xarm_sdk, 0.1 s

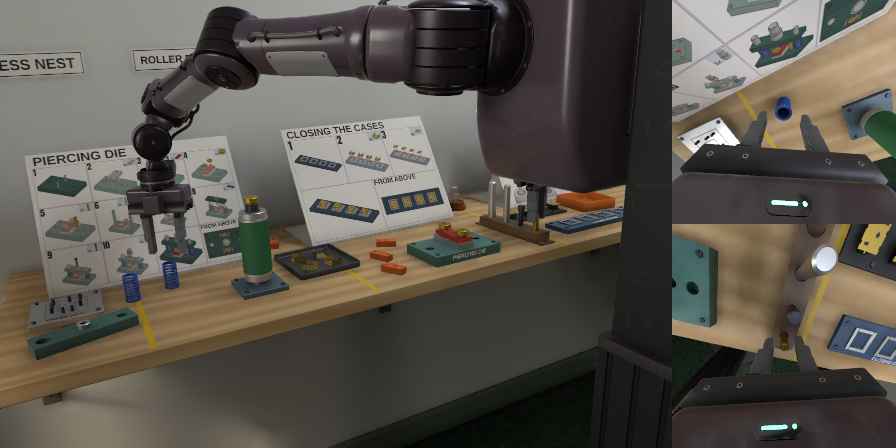R 391 -274 60, 0 0 -100, 35 -94 0, 30. L 580 510 84, 0 0 -100, -50 -87 0, 48. Base. Camera -466 633 399, 87 -41 -28, -44 -90 -5
right.set_servo_cartesian([391.2, -274.2, 60.4, 179.8, 0.1, 20.2])
right.set_gripper_position(234)
left.set_servo_cartesian([579.9, 509.5, 83.9, -180.0, -0.1, -30.1])
left.set_gripper_position(369)
base.move(0.0, 0.0, 0.0)

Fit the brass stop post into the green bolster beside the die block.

right.set_servo_cartesian([390.4, -273.9, 59.9, 179.8, 0.0, 20.1])
right.set_gripper_position(2)
left.set_servo_cartesian([579.6, 509.7, 84.1, -180.0, -0.1, -30.1])
base.move(0.2, 0.1, 0.0)
